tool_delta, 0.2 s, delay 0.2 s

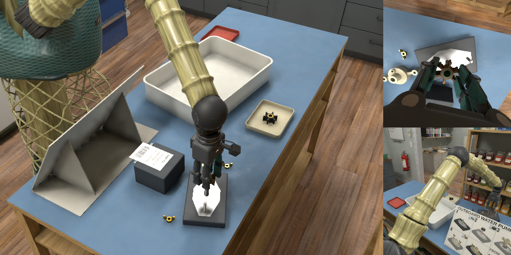R 48 874 780, 1 100 1, -58 1 -81, 45. Base. Camera 989, 0 67 75, 100 0 0

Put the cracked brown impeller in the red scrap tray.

R478462445500500495490 B500500500
